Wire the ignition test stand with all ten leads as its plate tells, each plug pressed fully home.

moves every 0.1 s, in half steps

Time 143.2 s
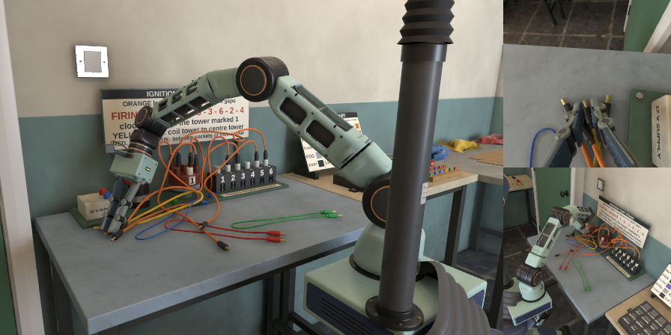C514 R415595477473584454414500550014e505506468

hold
R500502500500500500500
hold
hold
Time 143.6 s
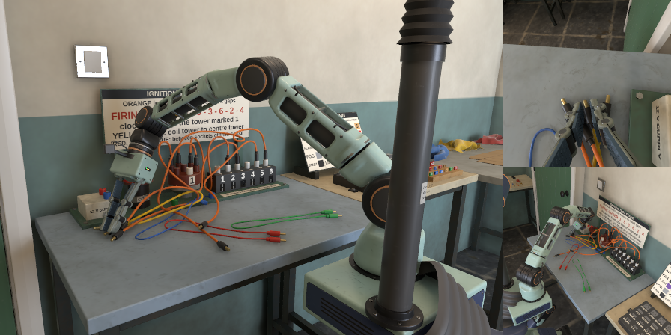C514 R415595477473584453414500550014e505506468

R500502502
R500500500
hold
hold
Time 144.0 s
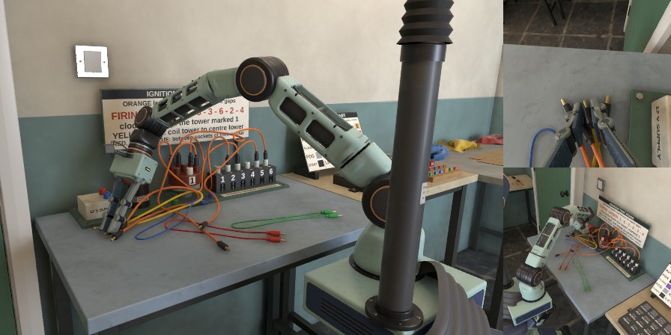C514 R415595477473584454414500550014e505506468

hold
hold
R500500500500500500510
R500500500500500500508
hold
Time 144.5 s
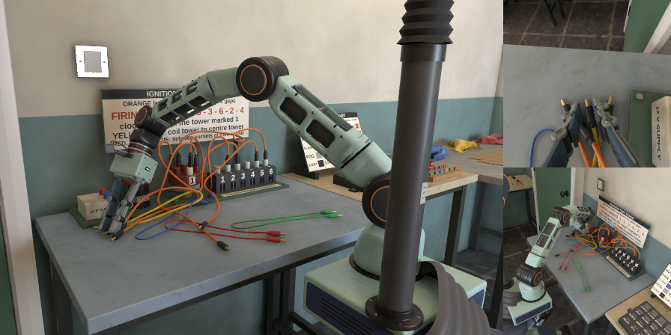C514 R415595477473584454414500550022e505506467

hold
R503504508
R510508521502500498500
R514510525502500498478
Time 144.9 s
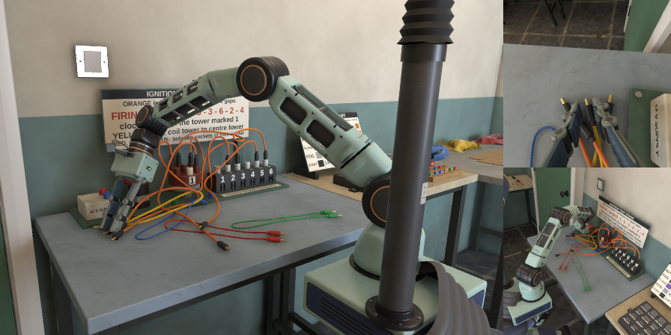C514 R415594478473584453413500550020e505506468

R510510521
hold
hold
hold
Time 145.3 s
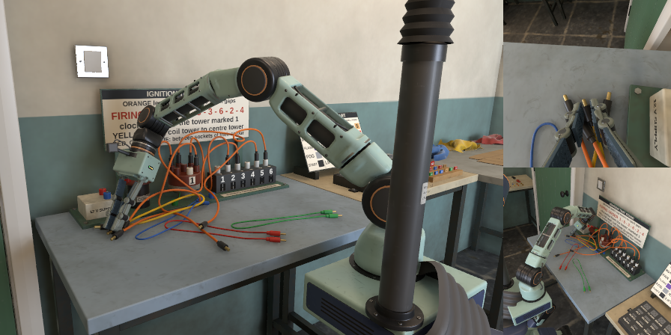C514 R416594479473584453413500550014e506506469

hold
hold
hold
R500492502504498498500
R499472492504492498500
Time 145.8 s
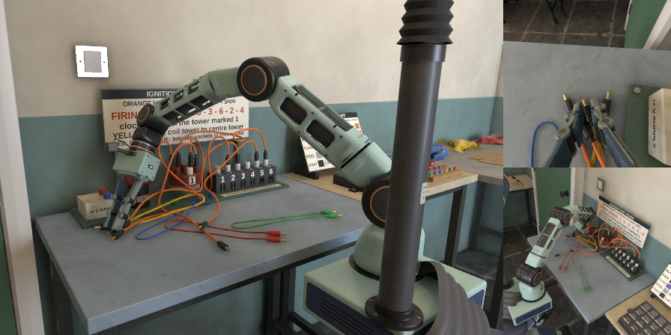C514 R416593479474585454413500549014e506506468

R511452467502486500500
R530450450500482500500
R551464444500482500500
R562484447498482500500
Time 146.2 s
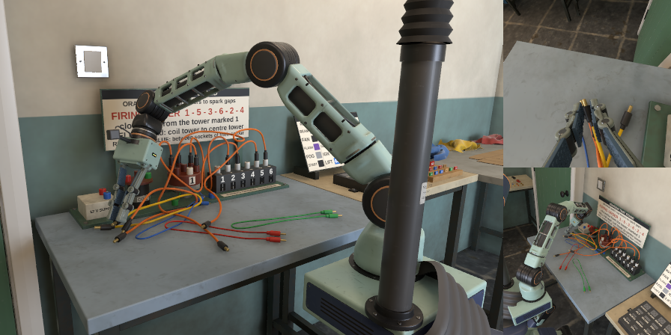C514 R424585469479585452407499538014e510499464

R570502449498482500500
R568518455498484498500
R549534468498488498500
R529546482
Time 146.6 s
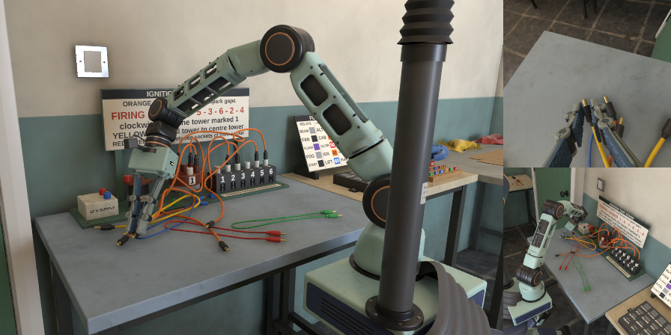C514 R436590460485585449404500528014e517491460

R513544493500496500500
R504534498500498500510
R500522500
hold
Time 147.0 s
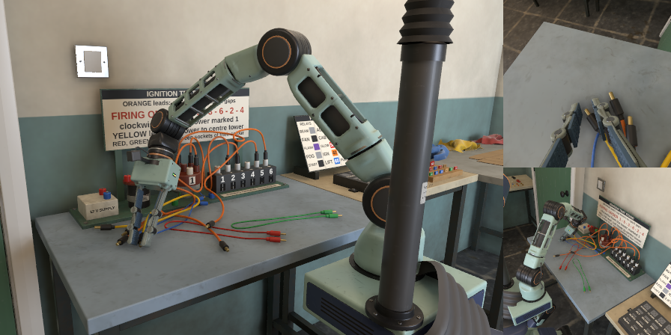C514 R437595460485584448404500527023e516493461

hold
R500502502
R503488510
R506470521
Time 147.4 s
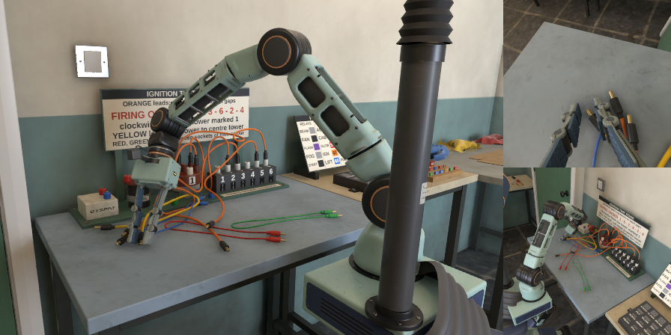C514 R438593461486585449404500527024e516493461

R509454533
R511450541
R510450545
R511456541
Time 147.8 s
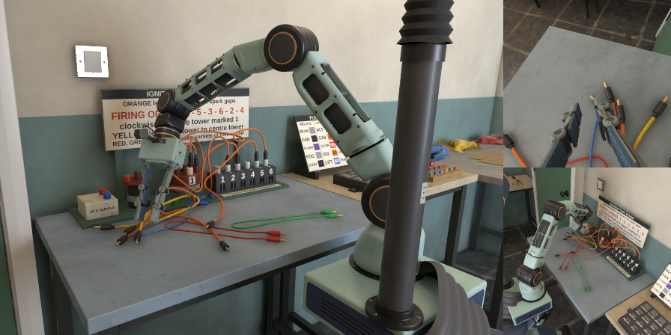C514 R440583470485585449404500527024e520491463

R508472527
hold
hold
hold
hold
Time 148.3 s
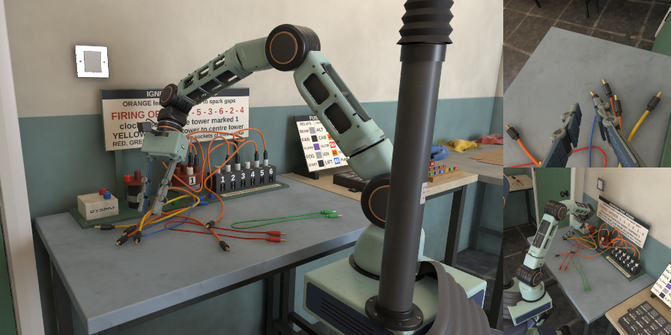C514 R441581472485585449404500527024e520490464

R492498503506490500500
R483494509512478501500
R473492514518466501500
R469490518520458500500
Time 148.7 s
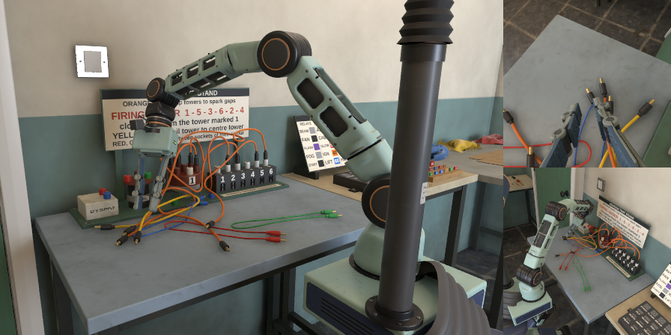C514 R436579475494589455400498508024e516494464

R467492515520454500500
R471496516516458499500
R479498510512468499500
R485502509508480499500
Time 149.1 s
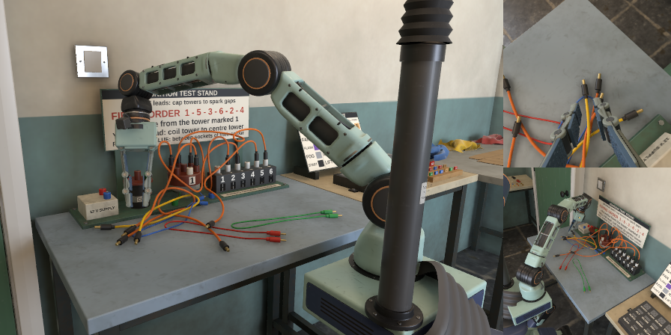C514 R431578477506594466402499480024e506503464

R492500503504490498500
hold
hold
hold
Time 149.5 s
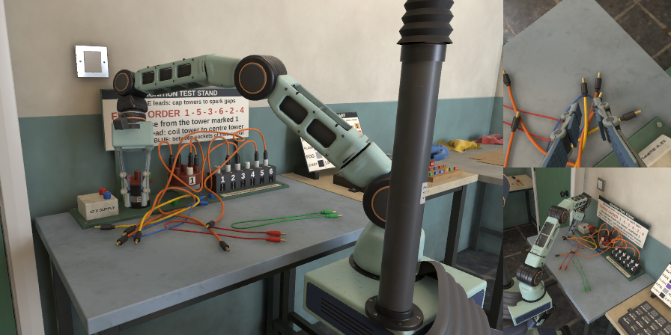C514 R430578478508594467403500478024e504505464

R505514486504504502497
R510528473510510503500
R513538461516516503500
R513546459516516503500
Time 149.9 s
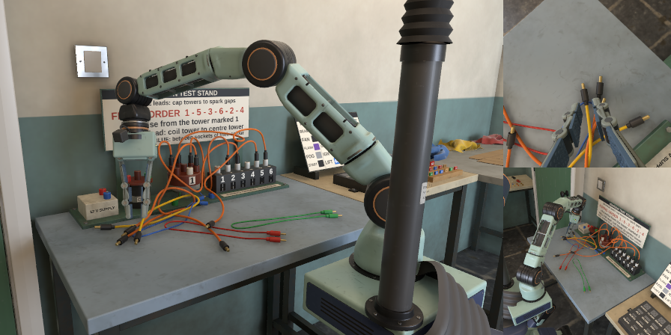C514 R432585471504596474401500486021e508498458

R510544471512510503500
R505540484506506500500
R502536494
R500528496
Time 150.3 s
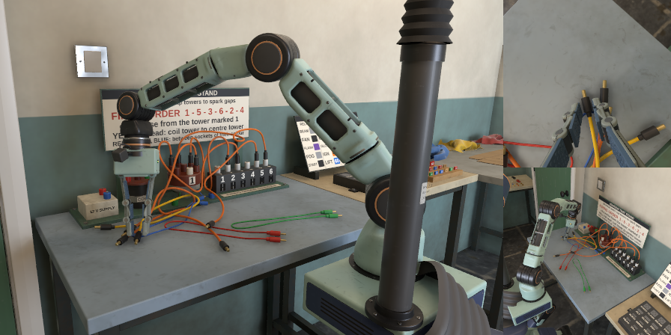C514 R433593468502597478401500490021e510496454

R500516498
hold
hold
R500500500500500502479
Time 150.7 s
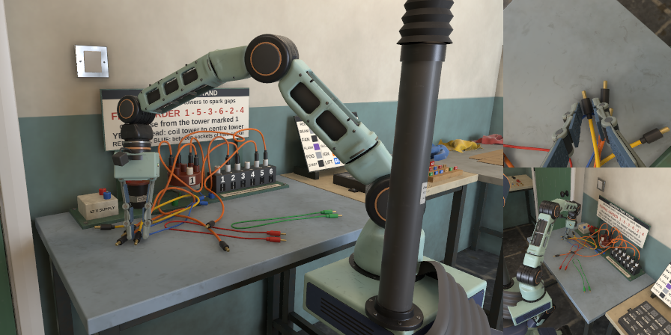C514 R433594468502597478401500490021e509496454

hold
R500500500500500500500
hold
hold
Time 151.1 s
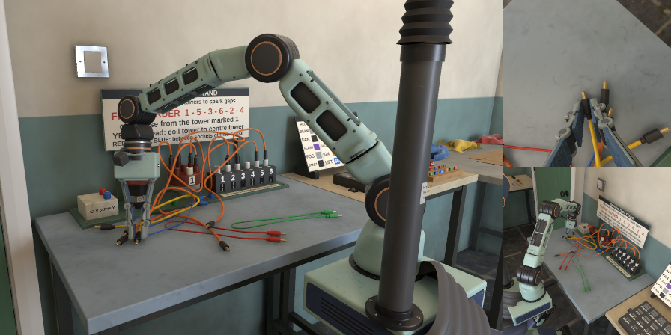C514 R433594468502597478401499490013e510496454

hold
hold
hold
R500478502502500500500
R503456508506500502500
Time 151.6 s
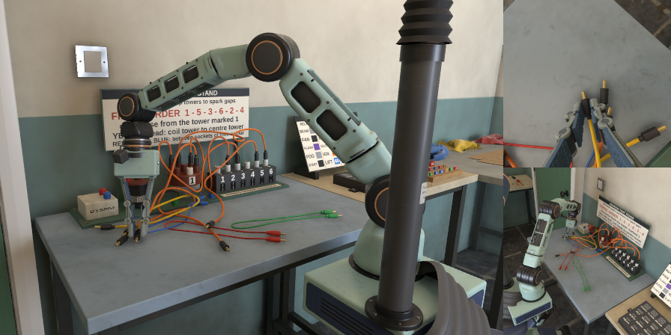C514 R433592468501598479401499490013e510495454

R518440529525496508500
R532440553547494512500
R543442568563494515500
R548448582573492516500
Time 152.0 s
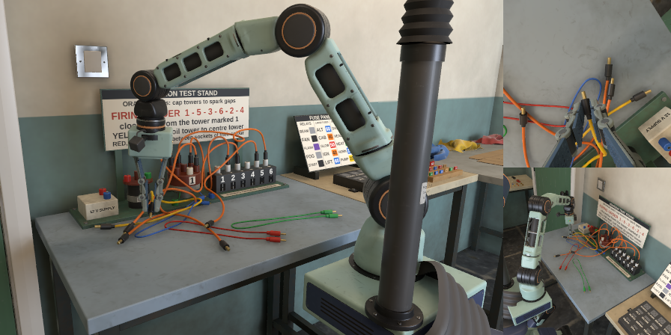C514 R440579480492599515401494484013e523484445

R549448592577492514500
R544446600577494514500
R540444603573494514500
R538446603569494511500
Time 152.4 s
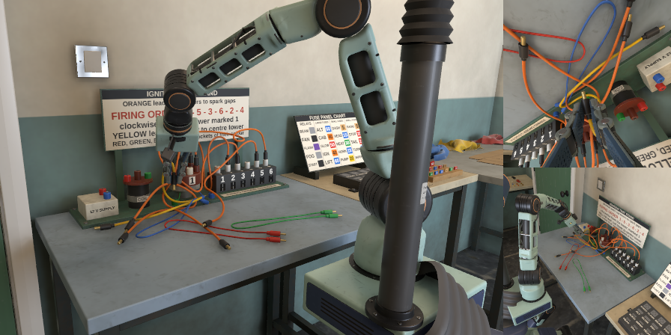C514 R450567501480576562403495475013e539476435

R534448605567496509500e512496473
R528452603563496509500
R511470591546498508500
R495490584528500504500
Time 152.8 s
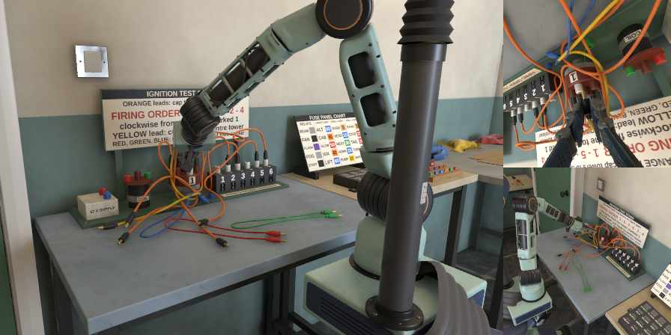C514 R454560521475547585404500472013e539476431

R488504573
R485508563
R486504553
R486502547
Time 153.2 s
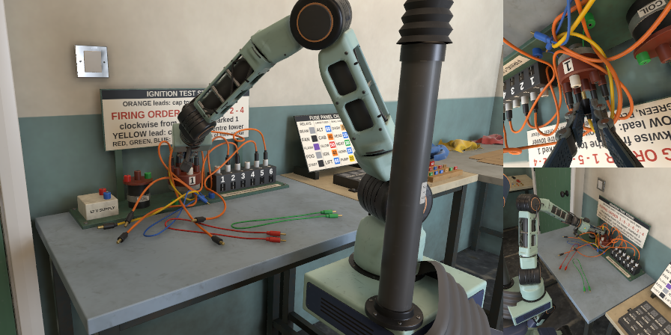C514 R451561534475545586404501472013e529480433

R491500537
R492500531
R495500518
R498500506502500502500
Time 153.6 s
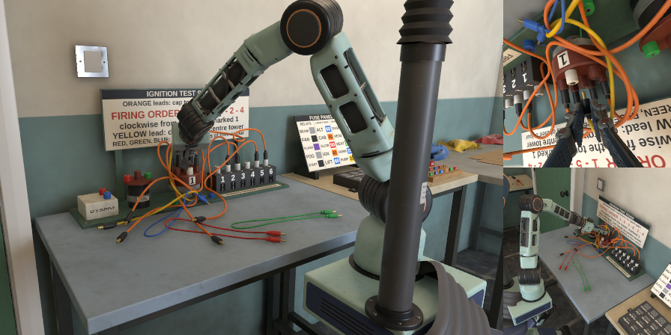C514 R450562540475544586404501472013e526482434

hold
hold
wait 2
R502498502
hold
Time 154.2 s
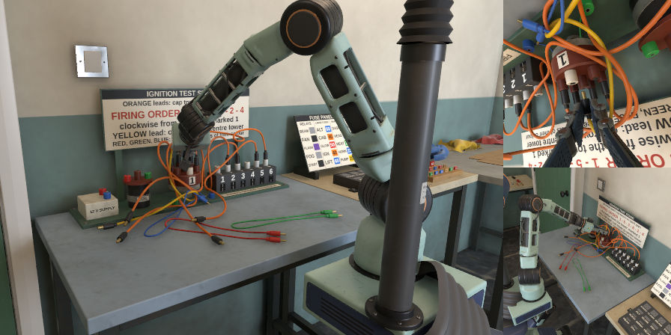C514 R450561540475544586404500472013e525482434

hold
R500500502
hold
hold
R496506500
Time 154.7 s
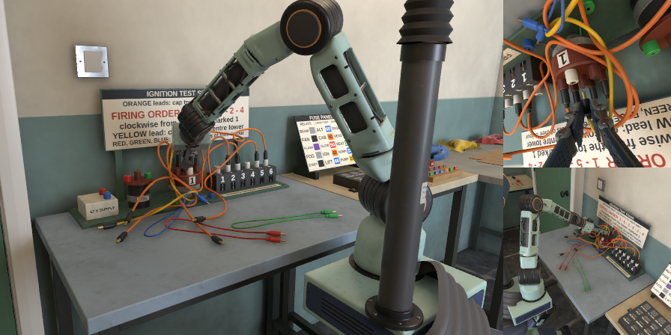C514 R450561540475544586404500472013e525482434

R492512501
R491510507
R495506514
R497502516
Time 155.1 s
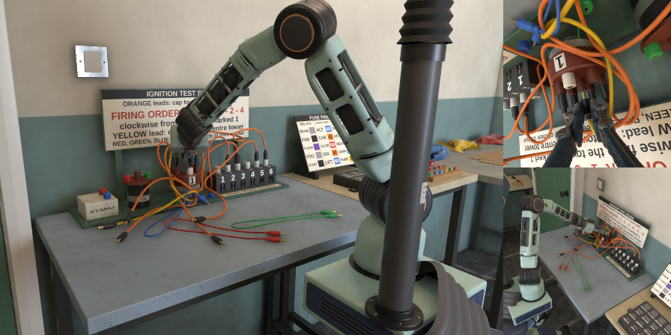C514 R448563542475544586404500472013e523484435

R497500514
hold
R500500500
R500502498
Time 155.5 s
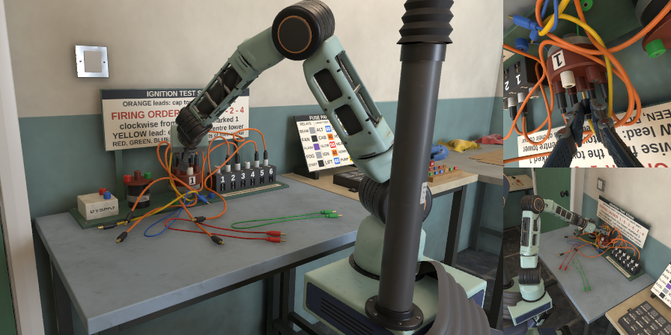C514 R448563543475544586404500472013e522484435

R500506498498500500500
R500508498
R500506496
R496506498
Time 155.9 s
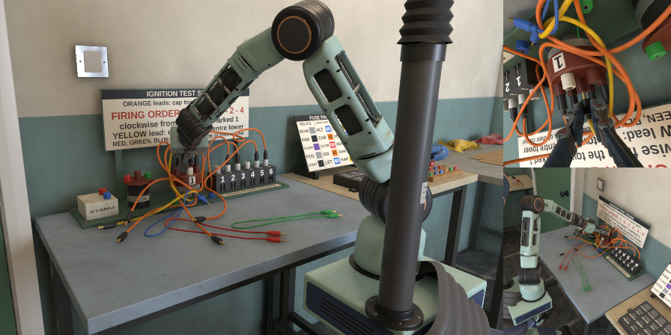C514 R448564542475544586404500472013e522484435

R494506500
R496506504
R498508506
R502508504
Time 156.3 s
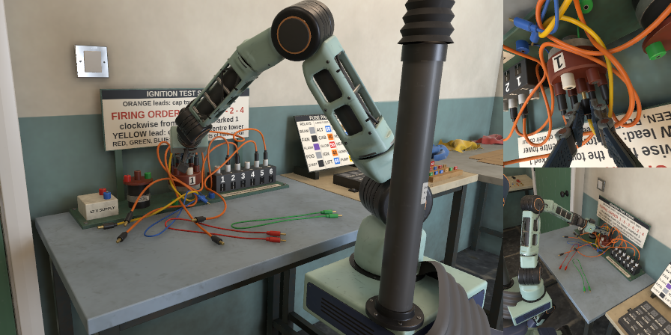C514 R448564543475544586404500472013e521484435

R506510502498498500500
R502512500
R500508498498502500500
R498510498
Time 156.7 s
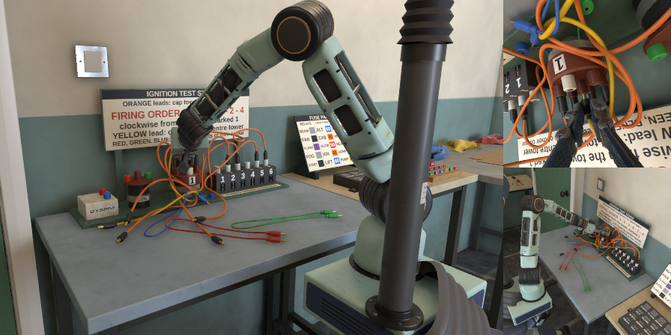C514 R448565543475544586404500472013e521484435

hold
hold
hold
R500512500496498498500
R498518500494498498500
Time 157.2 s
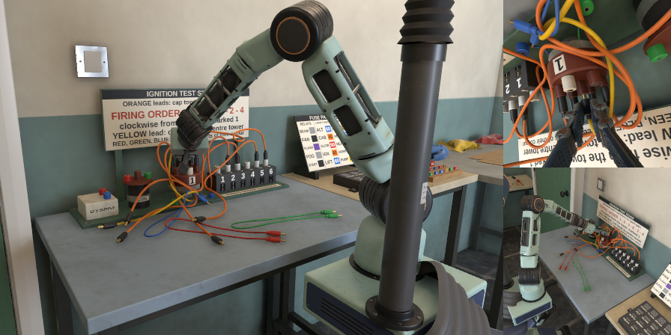C514 R448565543475545586404500471013e521485435

R498518500
R498522500496500500500
R498526500
R498528500
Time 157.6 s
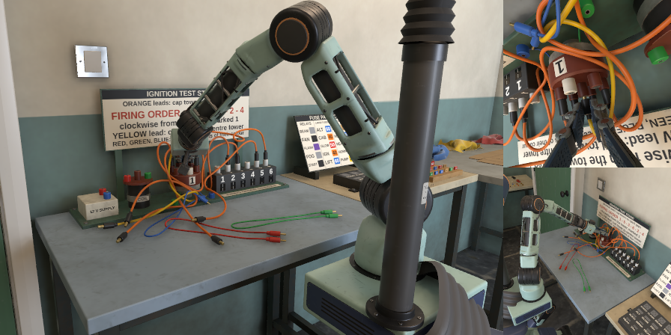C514 R448566543474545586404499472013e520485435

R498532500494500498500
R498532500
R498534500
R498538500
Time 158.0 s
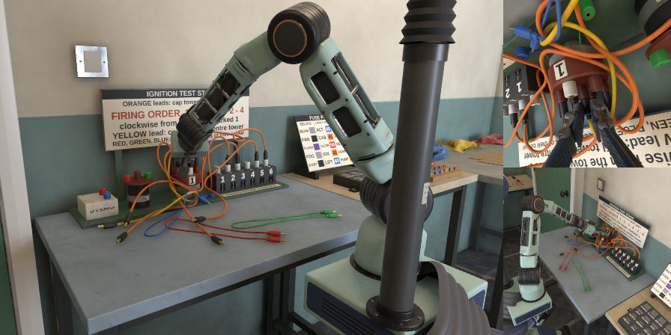C514 R448567543474544586404499472013e519486435

R498544500
R498548500
R498552502
R496506504498500500500
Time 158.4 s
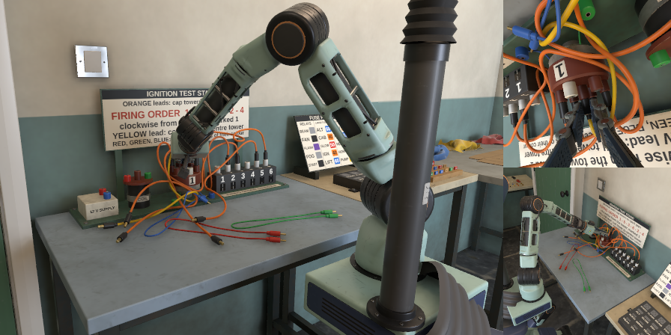C514 R448567543474543587404499472013e518486435

hold
hold
hold
hold
hold
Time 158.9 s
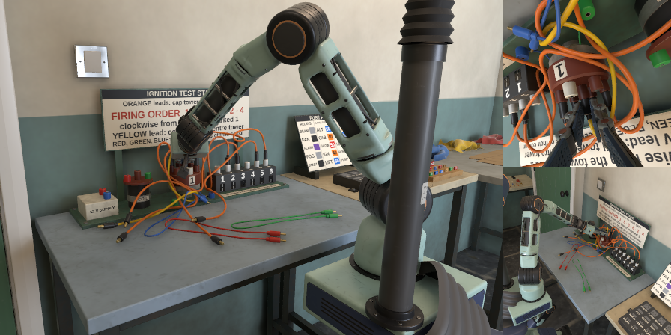C514 R448567543475543587404499472013e519486435

R496502504
R496498504
R496496504
hold
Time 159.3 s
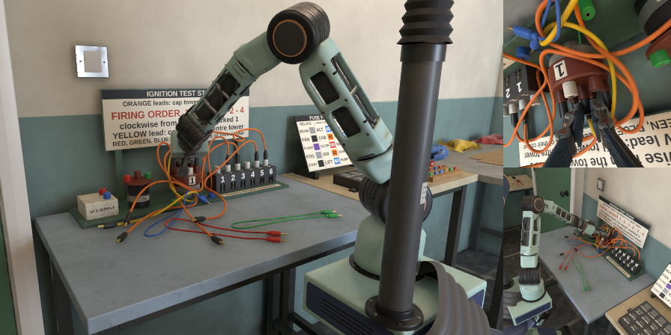C514 R448567543475544586404499472013e520486435

hold
R500500500500500500500
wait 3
R500500500500500500510
R500500500500500500507
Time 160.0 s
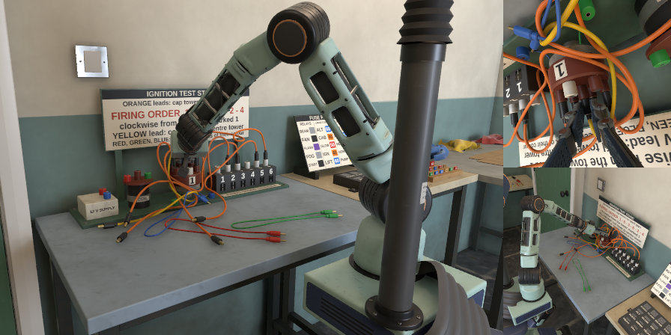C514 R448567543475544586404500472016e520485435

hold
hold
R500496494
R506484480
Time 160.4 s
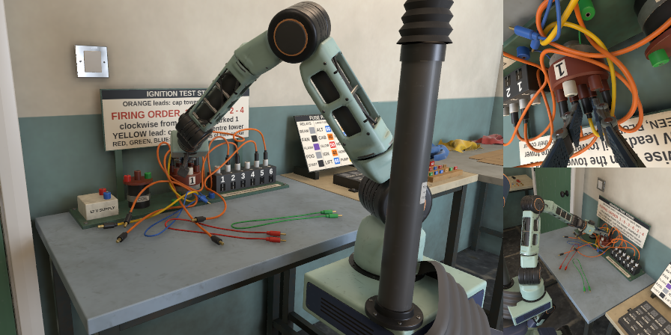C514 R448566542475544586404500472021e520485435

R513472463494500504503
R524468450477502512500
R530472448460502519500
R531482458448504522500
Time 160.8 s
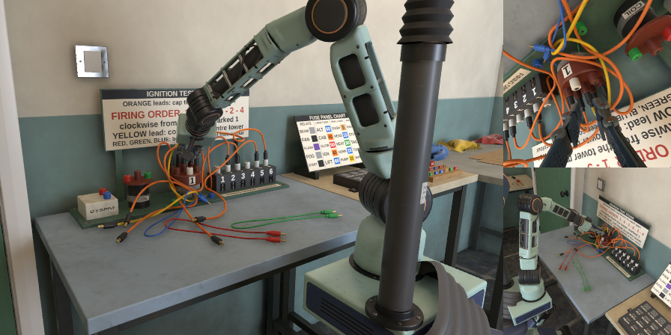C514 R454560531471558576404484475024e536477436

R527488466444506526500
R524490472442508524500
R522492472444508522500
R522496472442508522500
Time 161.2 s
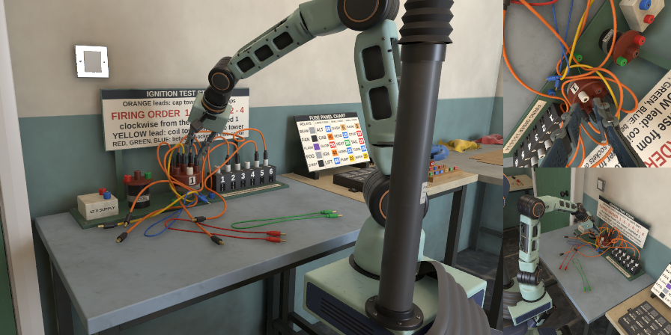C514 R459558526463578550408461493024e552472442

R524500470438510519500
R525506468436512519500
R525518466432514519500
R527530466426514516500
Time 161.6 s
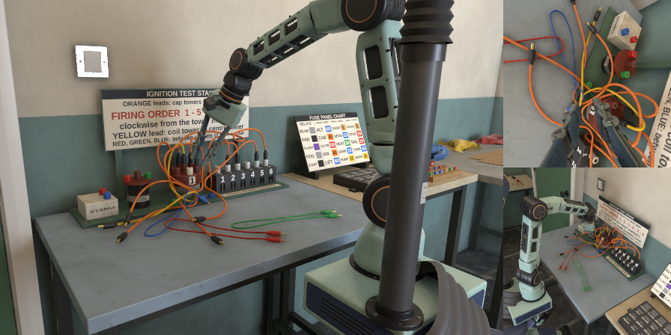C514 R465560519455588514415453523024e555472446

R527544468425514512500
R529556468425514510500
R533566468425516506500
R532570470426514502500
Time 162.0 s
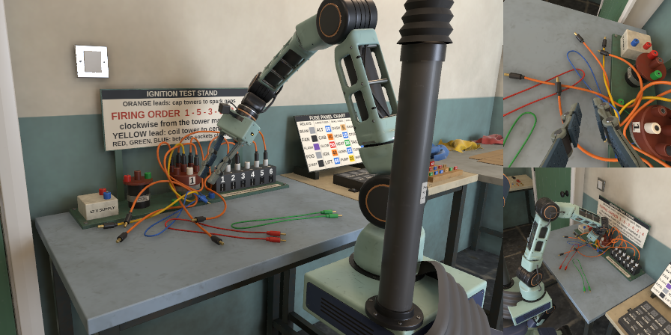C514 R472573512448581472422470555024e546477458

R530568472430512500500
R526562476438510497500
R520544481454506496500
R513530487468502497500
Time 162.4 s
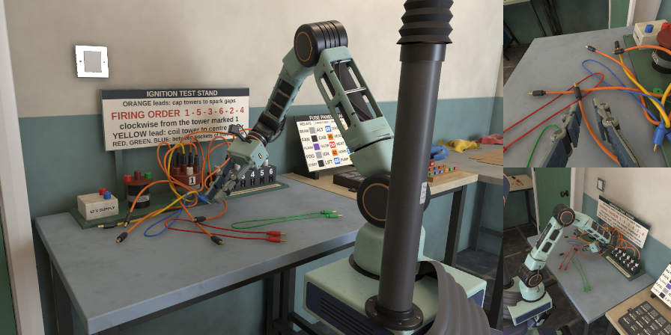C514 R477585507447564445426496567024e536487476

R509514493484500499500
hold
hold
hold
hold
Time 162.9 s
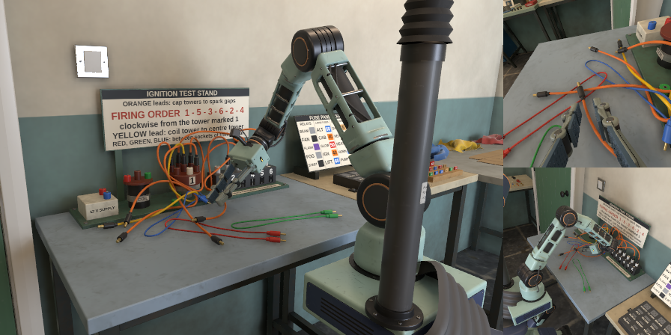C514 R478586506447562442426500567024e535489479

hold
R500502500
hold
hold
hold
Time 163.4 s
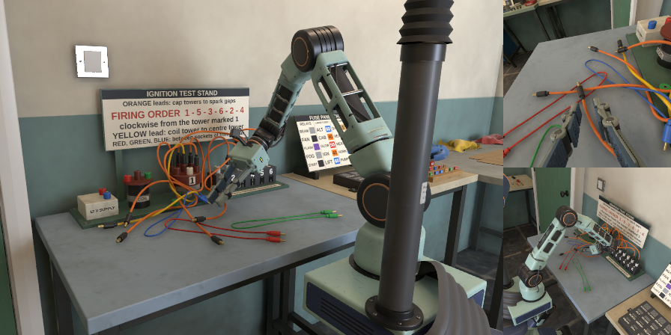C514 R478586506447562442426500567024e535489479

R489506483492498505500
R479512466483496513500
R470518453476492518500
R468520447474492522500
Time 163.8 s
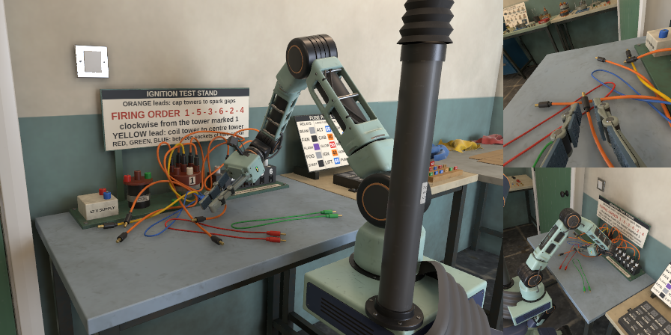C514 R473589498444548432423500564024e533493484

R473528456479494516500
R480532470487496511500
R487530483
R493526489
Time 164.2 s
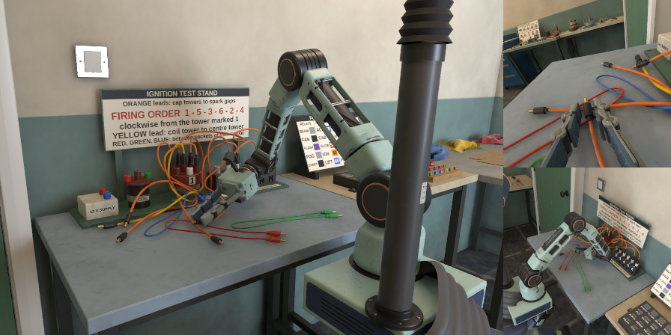C514 R469595492443538427422500562024e529501490

R496514494
hold
hold
R500502502500500500476
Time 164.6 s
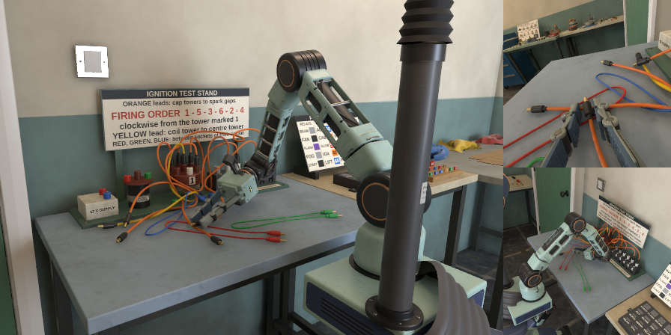C514 R469596492443538427422500562024e528501490

hold
R500500500
hold
hold
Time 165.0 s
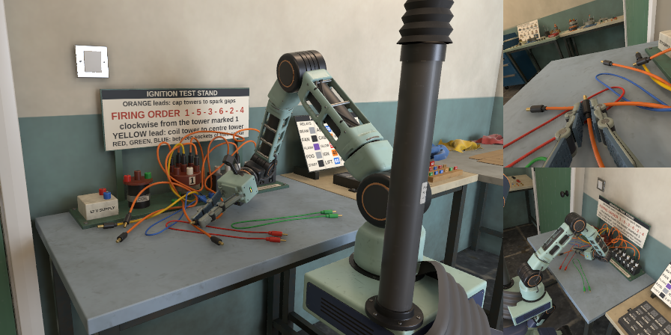C514 R468596492443538427422500562013e528502490

hold
hold
hold
R500478500502500500500e501486484
R500454502508498501500
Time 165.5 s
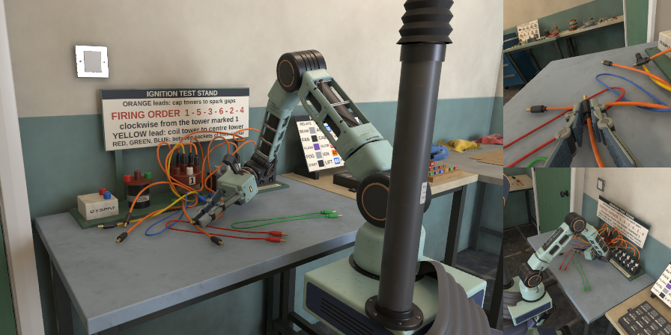C514 R469595492442538428422500562013e528501489

R498434506530496506500
R495430512551492510500
R495430512565488511500
R493434515571484512500
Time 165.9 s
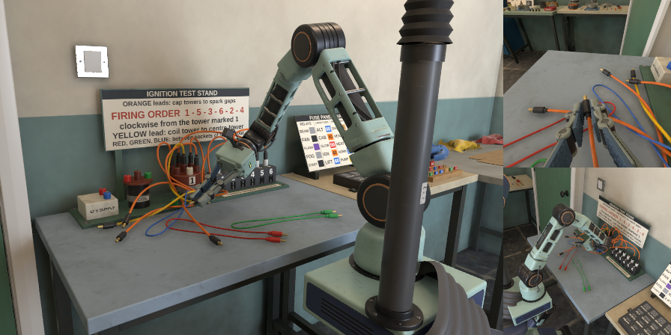C514 R468580494443557440419476553013e537485473

R494440520574480508500
R492446521574478504500
R492452523574476502500
R492458527572474500500
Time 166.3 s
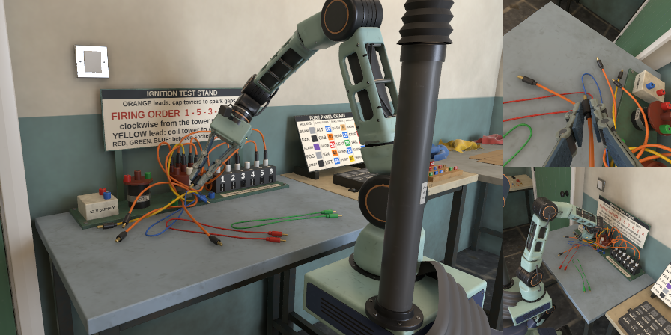C514 R466568499448580470414452518013e549475455

R490466529571472496500
R487472533571470490500
R487480537569470485500
R489484541570470483500
